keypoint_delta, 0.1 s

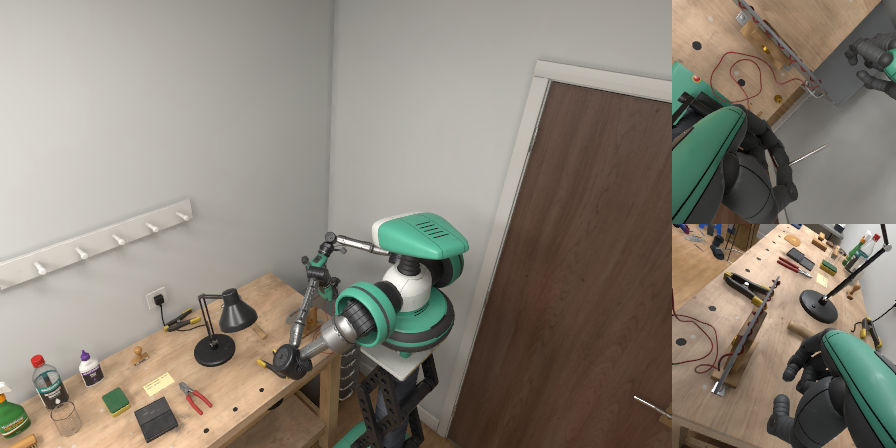R -41 1244 1494, 5 98 -19, -74 -9 -67, 6, tips 17 32 107, 18 63 108, 7 43 74, -10 40 66, -21 39 59. L 47 1126 1349, 67 35 65, 39 -92 10, 0, tips 18 -39 106, 19 -52 108, 7 -45 63, -11 -43 56, -22 -41 51. Base. Camera 1406, 2 52 85, 100 -3 0

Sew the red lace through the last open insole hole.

R509512479504500504499499497t500500500i500499500m500500500r500500500l501500500 L520552505483500518485500515t503483489i504516488m500500500r500500500l501500501 B500500500
